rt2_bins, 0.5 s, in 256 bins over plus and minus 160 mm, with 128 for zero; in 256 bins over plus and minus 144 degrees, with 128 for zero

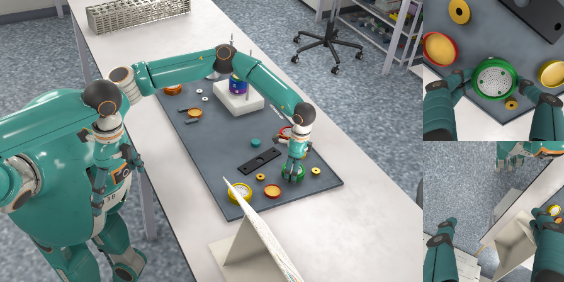R 320 -191 367, 0 0 -100, 1 100 0, 126, tips 0 -75 146, 12 74 147, -12 74 147. L 580 368 39, -1 0 -100, -9 100 0, 68, tips 0 45 146, 12 -40 147, -12 -40 147. Base. Camera 805 -742 1108, -32 69 -65, 90 44 1

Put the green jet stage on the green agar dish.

0 128 128 128 128 128 128 0 128 128 128 128 128 128 128 128 128 68 164 168 128 128 128 147 128 127 128 128 128 128 128 129 128 128 128 128
